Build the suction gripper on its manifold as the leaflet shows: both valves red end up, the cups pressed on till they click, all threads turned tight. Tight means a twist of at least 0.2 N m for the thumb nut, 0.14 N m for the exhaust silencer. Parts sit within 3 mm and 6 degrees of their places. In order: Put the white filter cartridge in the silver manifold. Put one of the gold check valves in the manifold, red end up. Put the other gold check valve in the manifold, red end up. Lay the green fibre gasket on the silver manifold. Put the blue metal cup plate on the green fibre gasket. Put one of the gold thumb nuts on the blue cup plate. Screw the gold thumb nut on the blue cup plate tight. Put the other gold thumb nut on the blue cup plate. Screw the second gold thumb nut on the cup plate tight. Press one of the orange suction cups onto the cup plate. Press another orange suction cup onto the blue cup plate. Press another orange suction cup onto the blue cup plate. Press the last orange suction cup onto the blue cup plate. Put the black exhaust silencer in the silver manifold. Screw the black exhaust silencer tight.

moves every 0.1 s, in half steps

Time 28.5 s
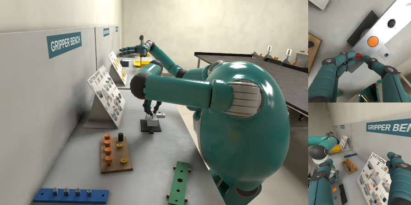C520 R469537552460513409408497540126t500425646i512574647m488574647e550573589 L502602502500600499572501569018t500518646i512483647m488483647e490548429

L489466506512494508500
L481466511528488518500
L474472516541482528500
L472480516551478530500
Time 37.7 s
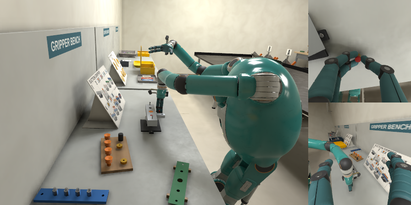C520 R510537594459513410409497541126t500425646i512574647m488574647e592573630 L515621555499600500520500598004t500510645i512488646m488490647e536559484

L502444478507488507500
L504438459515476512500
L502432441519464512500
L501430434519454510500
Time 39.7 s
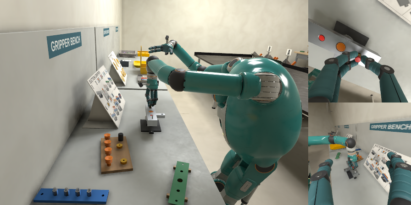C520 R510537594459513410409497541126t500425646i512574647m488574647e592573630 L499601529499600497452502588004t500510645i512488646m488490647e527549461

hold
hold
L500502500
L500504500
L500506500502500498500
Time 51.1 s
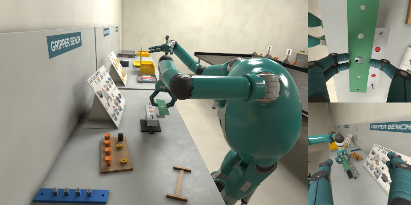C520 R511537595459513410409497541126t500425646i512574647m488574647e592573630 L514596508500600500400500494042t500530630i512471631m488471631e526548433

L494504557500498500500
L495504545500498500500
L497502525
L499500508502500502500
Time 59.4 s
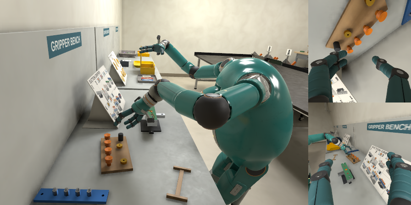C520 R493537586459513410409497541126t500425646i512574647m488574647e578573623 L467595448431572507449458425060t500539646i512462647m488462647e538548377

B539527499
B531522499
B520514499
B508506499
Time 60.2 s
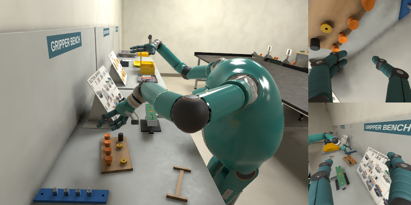C520 R481537581459513410409497542126t500425646i512574647m488574647e563573616 L454595443431572507449458425060t500539646i512462647m488462647e522548370

hold
hold
hold
L486500480497492492500
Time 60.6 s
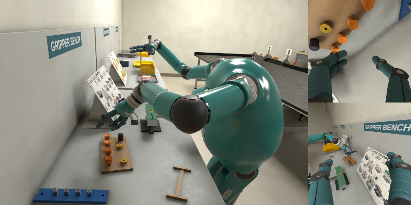C520 R481537581459513410409497541126t500425646i512574647m488574647e562573616 L454595443432573506449459425060t500539646i512462647m488462647e522548370

L468502453494482485500
L453502427493474477500
L451502409494468468500
L456504400496466464500
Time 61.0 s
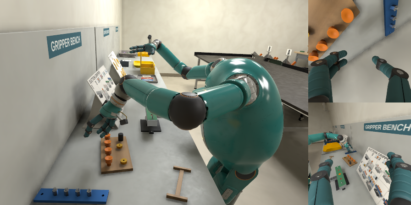C520 R481537581459513410409497541126t500425646i512574647m488574647e562573616 L445596425448585491457465417060t500539646i512462647m488462647e521546371

L462508400498464464500
L470516401502462464500
L479524404506462465500e484500516
L485534407512464466500
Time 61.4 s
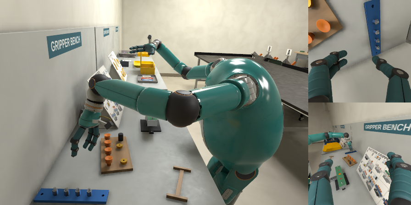C520 R481537581459513410409497542126t500425646i512574647m488574647e562573616 L440601404477596484473478406060t500539646i512462647m488462647e517546374

L490542411515464470500
L495546418517464476500
L496546432520468480500
L496538446517474486500
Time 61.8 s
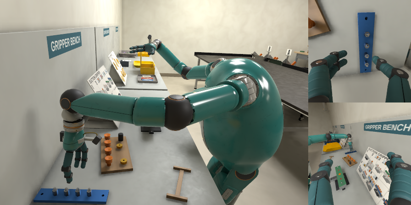C520 R481537581458513410409497542126t500425646i512574647m488574647e562574616 L439610388498600495495495400060t500539646i512462647m488462647e514550378

L498528462513482492500
L498514480508490497500
L499504492
hold
hold
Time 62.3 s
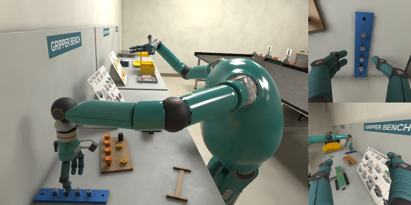C520 R481537581459513410409497541126t500425646i512574647m488574647e562574616 L439613385500600500501500400060t500539646i512462647m488462647e513553379

L497516494
L497532488
L497544490
L497544492
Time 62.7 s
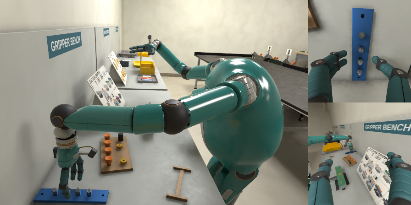C520 R481537581459513410409497541126t500425646i512574647m488574647e562574616 L438619383500600500501500400060t500539646i512462647m488462647e512555380

L500538496
L500530498
L500516500
hold
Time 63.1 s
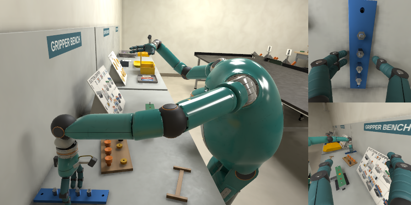C520 R481537581459513410409497541126t500425646i512574647m488574647e562574616 L438625383500600500501500400060t500539646i512462647m488462647e512558381

hold
Lt500496500i500504500m500504500
L502502500i500503500m500502500
L502504498502500502500t500490498i500508499m500507499
L502504498t500497500i500502500m500502500
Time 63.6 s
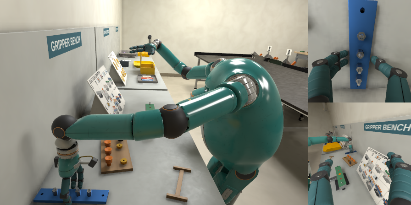C520 R481537581459513410409497541126t500425646i512574647m488574647e562574616 L438626383500600501501501400053t500535645i512465647m488465647e512558381

L502504500t500491498i500507499m500508499
L500506500t500503500i500499500m500500501
L500506500t500503500m500499500
Lt500504501
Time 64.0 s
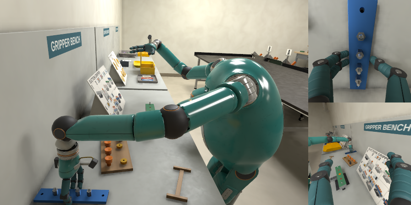C520 R481537581459513410409497541126t500425646i512574647m488574647e562574616 L438626382499600501501501400049t500534645i512467646m488468646e513559380

Lt500502501
L500506500t500500501m500498501
Lt500499500i500498501
Lt500496500i500503501m500503501
Lt500494500i500504501m500504501
L500508500i500505500m500505500
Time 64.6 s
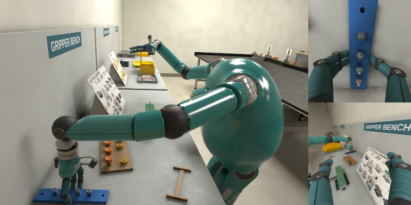C520 R481537581459513410409497541126t500425646i512574647m488574647e562574616 L438626383499600502501502400048t500533646i512468647m488468647e513559380

Lt500500499i500505500m500499500
Lt500495498i500504499m500504499
L500510498t500487497i500509498m500509498
Lt500479495i500514497m500515497
Lt500479494i500515497m500516497
hold
Li500516496
hold
Li500516497
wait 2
L502488502
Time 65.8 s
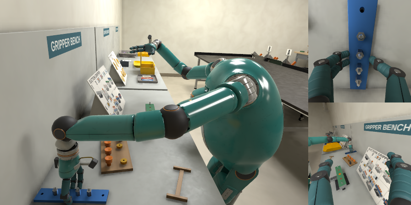C520 R481537581459513410409497541126t500425646i512574647m488574647e562574616 L438626383499600502501502400045t500531645i512469646m488469646e513559380

L507468509498502498500
L514450531500506500500
L528442551500512500500
L535444562500516500500
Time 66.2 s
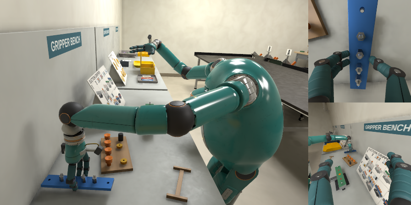C520 R481537581459513410409497541126t500425646i512574647m488574647e562573616 L443616390499600501495501400045t500531645i512469647m488469647e515554376

L536446564500518500500
L536448566500520500500
L536448566500520498500
L538452568500522498500
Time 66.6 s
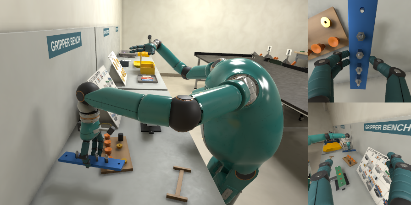C520 R481537581459513410409497541126t500425646i512574647m488574647e562573616 L450605405499600500480500402044t500531645i512469647m488469647e518549373

L538456570502524498500
L540462572502526500500
L541468574500526500500
L541472578500528498500
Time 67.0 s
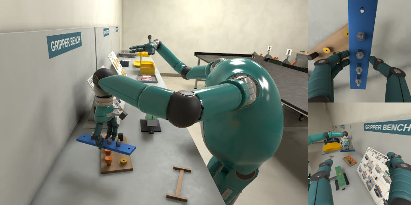C520 R481537581459513410409497541126t500425646i512574647m488574647e562574616 L459597420499600500461500408044t500531645i512469647m488469647e518546373

L541478580500528498500
L543484580500528498500
L545488577502530498500
L545492577502530498500
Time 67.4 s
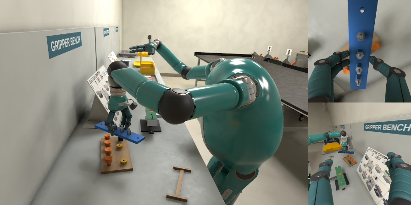C520 R481537581459513410409497541126t500425646i512574647m488574647e562574616 L469594437500600500442500419044t500531645i512469647m488469647e514546378

L543494580500530500500
L544494582500530500500
L545494579500530500500
L545494579500530498500e471500548
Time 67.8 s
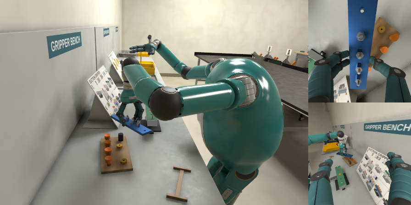C520 R481537581459513410409497541126t500425646i512574647m488574647e562574616 L478593454500600500425499434044t500531645i512469647m488469647e508547386

L543494580500530498500e470500552
L543494580500530500500e470502556
L545498579500530500500e471506560
L545494579500528500500e473502565
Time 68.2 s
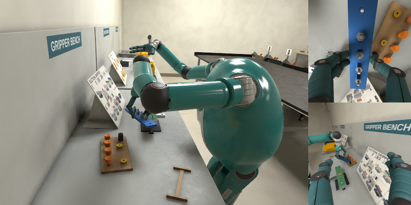C520 R481537581459513410409497541126t500425646i512574647m488574647e562574616 L488592472500600499412499452044t500531645i512469647m488469647e502548398

L545496579500526498500e476488567
L543500580502526498500e480478569
L543500578502526500500e482484573
L545500577500524500500
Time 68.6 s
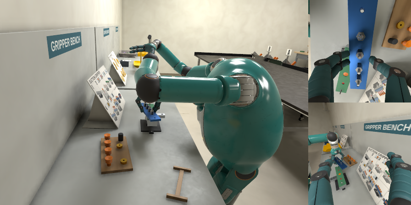C520 R481537581459513410409497541126t500425646i512574647m488574647e562573616 L497593489500600500405500470044t500531645i512469647m488469647e497545413

L545504579500522500500
L543504580500520500500
L543504578500520500500
L542504572500516500500
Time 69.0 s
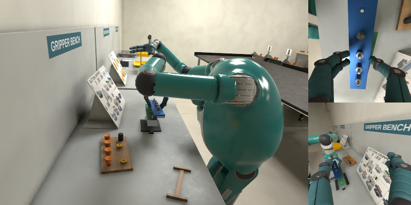C520 R481537581459513410409497541126t500425646i512574647m488574647e562573616 L507594506500600499401500485044t500531645i512469647m488469647e495545432

L537504562502514500500
L528504551502510500500
L523502542502506500500
L513500523500504500500t500481495i500516496m500517496
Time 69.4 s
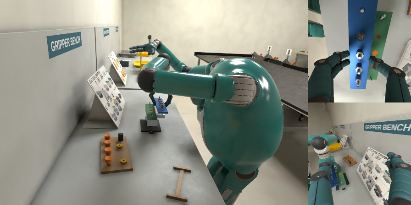C520 R481537581459513410409497541126t500425646i512574647m488574647e562573616 L513595516500600499400500491044t500531645i512469647m488469647e496546444

L505498507
hold
hold
L481498496502500500500
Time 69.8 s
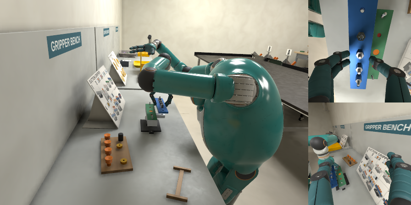C520 R481537581459513410409497541126t500425646i512574647m488574647e562573616 L513595517500600499400500492045t500531645i512470647m488470647e496546445

L463498492502500498500
L451498492502500498500
L451500492502500498500
L461506492
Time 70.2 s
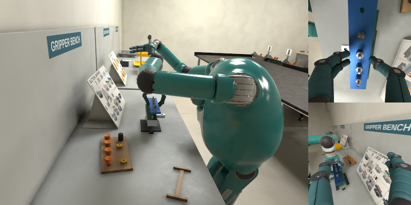C520 R481537581459513410409497541126t500425646i512574647m488574647e562573616 L503595515502600501400502492045t500531645i512470647m488470647e495546441

L473512495
L488510497
hold
hold
hold
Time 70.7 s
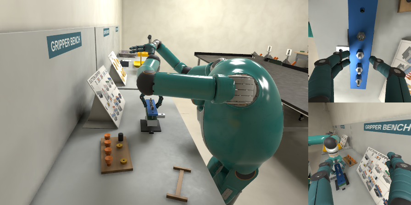C520 R481537581459513410409497541126t500425646i512574647m488574647e562573616 L500597514502600501400502492045t500531645i512470647m488470647e495547440

hold
hold
L500496502
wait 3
L502500500
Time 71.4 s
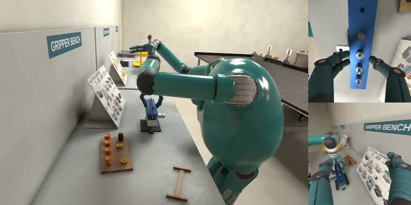C520 R481537581459513410409497541126t500425646i512574647m488574647e562573616 L500597514502600501400502492045t500531645i512470647m488470647e495547440

L502504500502500500500
L500508500
L500510500
L500510500
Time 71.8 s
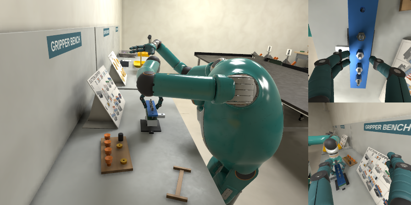C520 R481537581459513410409497541126t500425646i512574647m488574647e562573616 L500599515502600501400502492044t500531645i512470646m488470647e495548440

L500508500
L500508500
L502508500
L502508500
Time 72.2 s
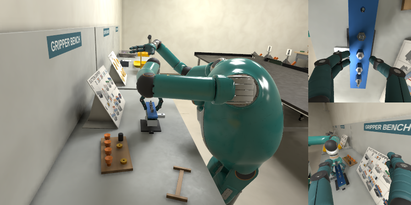C520 R481537581459513410409497541126t500425646i512574647m488574647e562573616 L500601514502600501400502492045t500531645i512470646m488470647e495550440

L500508500
L500506500
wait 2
L500500500t500485496i500512497m500512497
Lt500495499i500504499m500504499
L500498500t500501500i500499500m500499500
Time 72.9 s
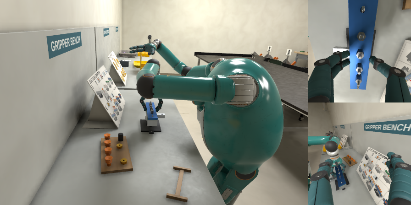C520 R481537581459513410409497541126t500425646i512574647m488574647e562573616 L500603514502600502400502492046t500532645i512469646m488469647e495551439

L500496500t500502500i500498500m500498500
Lt500503500i500497500m500497500
R500500500 Lt500504500i500496500m500496500
Lt500504500i500495500m500495500
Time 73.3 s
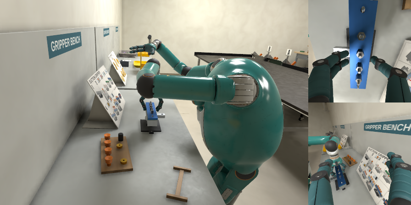C520 R481537581459513410409497541126t500425646i512574647m488574647e562573616 L500602514502600502400502492053t500536645i512466647m488466647e495550439

hold
L500496500t500495500i500505500m500505500
L500476500502500502500t500488500i500512500m500512500
L500452500505500506500t500488500m500512500
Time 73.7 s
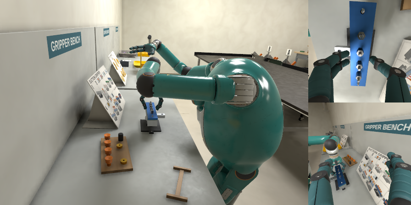C520 R481537581459513410409497541126t500425646i512574647m488574647e562574616 L500599515501600503400501492043t500530646i512471647m488471647e495549439

L502426496509502511500t500498500i500502500m500502500
L498412486516504516500t500492498i500506499m500507499
L489432453517506522500t500498500i500501500m500502500
L478466418513506523500t500490497i500507498m500508498
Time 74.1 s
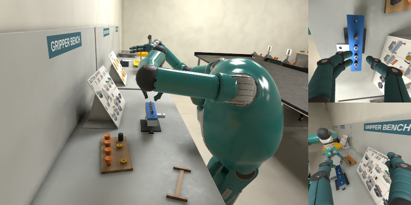C520 R481537581459513410409497541126t500425646i512574647m488574647e562573616 L499584508487598513401488495031t500524645i512475646m488476647e495541431

L472498400508508521500t500499501i500502500m500502500
L470518399504508520500t500496499i500504499m500504499
L472530398500508516500t500491497i500508498m500508498
L472532400495508513500t500502501i500500501m500499501
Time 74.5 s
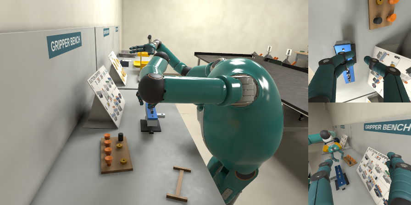C520 R481537581459513410409497541126t500425646i512574647m488574647e562574616 L492588486474595517403474500018t500517643i512482645m488483645e499543405

L470532401491508507500m500497501
L470532401486508504500
L468532401486508498500
L468532401485508494500
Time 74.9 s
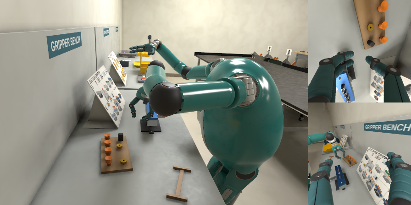C520 R481537581459513410409497541126t500425646i512574647m488574647e562574616 L485595464474596510404473508028t500523646i512478647m488478646e508544386

L469532401485508490500
L468532401486508485500
L468532401490506481500e541490455
L469532403492506479500
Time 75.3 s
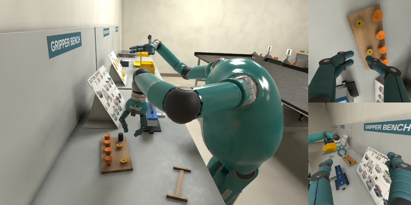C520 R481537581459513410409497541126t500425646i512574647m488574647e562574616 L479602442486599502402485516028t500523646i512478647m488478646e518543374

L472530411494506479500
L475530422496506480500
L481530442496504484500
L488528463499502490500
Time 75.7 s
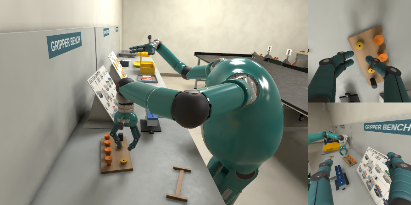C520 R481537581459513410409497541126t500425646i512574647m488574647e562573616 L475608428499600500402499520028t500523646i512478647m488478646e522544370

L494518483500500496500
hold
hold
hold
L499514494
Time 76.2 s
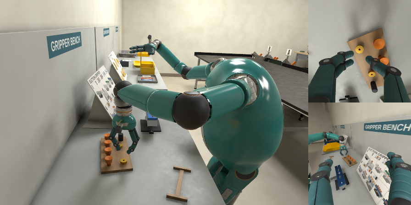C520 R481537581459513410409497541126t500425646i512574647m488574647e562573616 L474610426500600500402500519028t500523646i512478647m488478646e522545370

L497530490
L497542490
L500544496
L502540498
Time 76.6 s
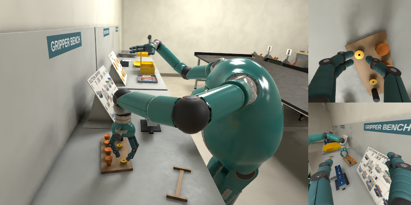C520 R481537581459513410409497541126t500425646i512574647m488574647e562573616 L474618425500600500402500519028t500523646i512478647m488478646e523548369

L500530500
L500516500
hold
hold
hold
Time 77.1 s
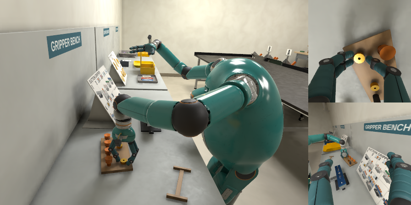C520 R481537581459513410409497541126t500425646i512574647m488574647e562573616 L474622425500600500402500519028t500523646i512478647m488478646e522550369

Lt500495500i500505500m500505500
hold
Lt500495500i500505500
Lt500495500i500505500m500505500
Lt500498499i500502499m500501499
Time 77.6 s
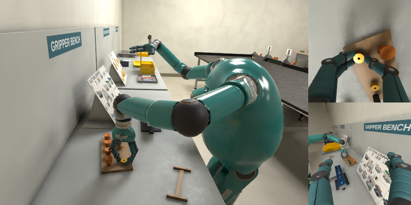C520 R481537581459513410409497541126t500425646i512574647m488574647e562573616 L474622425500600500402500519020t500519646i512482647m488482647e522550369

Lt500495498i500504499m500503499
Lt500491496i500506497m500506497
Lm500506498
Lt500491497i500507498m500507498
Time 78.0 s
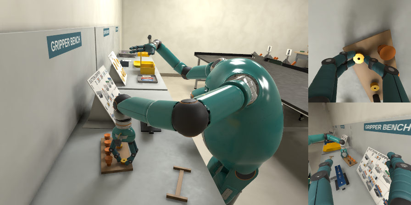C520 R481537581459513410409497541126t500425646i512574647m488574647e562573616 L474622425500600500402500519018t500518645i512483646m488483646e522550369

Lt500493498i500506499m500505499
Lt500494498i500505499
hold
hold
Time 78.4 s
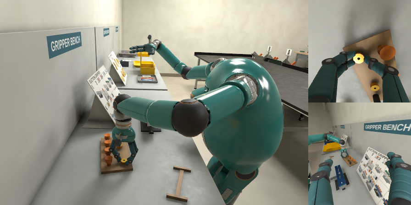C520 R481537581459513410409497541126t500425646i512574647m488574647e562573616 L474622425500600500402500519018t500518645i512483647m488482646e522550369

L500474504
L506452513500498504500
L519444544502492516500
L537452574503482526500
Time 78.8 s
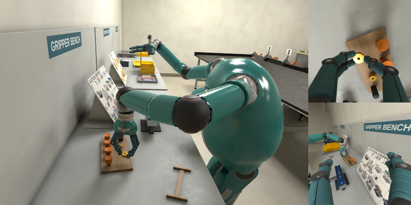C520 R481537581459513410409497541126t500425646i512574647m488574647e562573616 L476614429495600501402495517018t500518645i512483647m488482647e523547369

L543452592505476530500e484484516
L543450596511472525500
L541446594514468517500
L541446590517466506500
